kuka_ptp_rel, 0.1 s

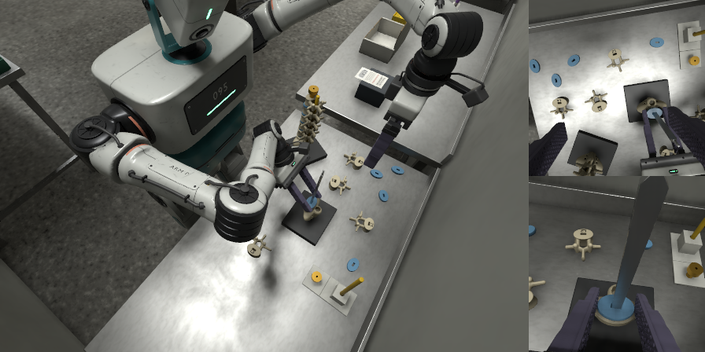R joints 92 -5 -114 113 -134 91 126, 417 54 119, 67 0 -74, 0 -100 0, 45. L joints 127 25 -111 77 123 -95 47, 500 149 373, 0 0 -100, 0 -100 0, 128. Torso joints 342. Base. Camera 495 -337 873, -28 43 -86, 82 58 2

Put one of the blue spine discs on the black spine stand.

R: PTP_REL {A1 -0.15, A2 -0.09, A3 -0.12, A4 -0.10, A5 -0.12, A6 -0.02, A7 0.07}
R: GRIP(39.6)
